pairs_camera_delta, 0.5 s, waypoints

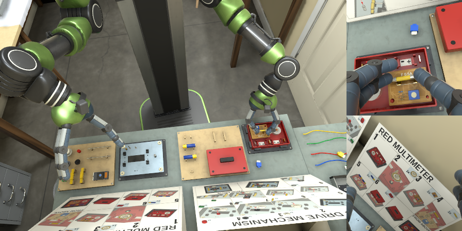R -185 95 526, 36 92 16, -64 37 -67, 126, tips 0 -75 146, 12 74 147, -12 74 147. L 329 53 828, 15 91 39, -95 3 30, 24, tips 0 21 145, 12 -17 145, -12 -22 147. Base. Camera 845, -10 -47 -88

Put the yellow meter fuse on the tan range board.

R: position x=+0 y=+0 z=+0 rotation rx=-0.1 ry=+0.0 rz=+0.0 index index_x=+0 index_y=+0 index_z=+0 middle middle_x=+0 middle_y=+0 middle_z=+0 | L: position x=-1 y=+5 z=+13 rotation rx=+0.4 ry=+0.4 rz=+0.9 grip=-15 thumb thumb_x=+0 thumb_y=-3 thumb_z=-1 index index_x=+0 index_y=+0 index_z=+0 middle middle_x=+0 middle_y=+6 middle_z=-1 | base forward=+0 left=+0 turn_left=+0.0
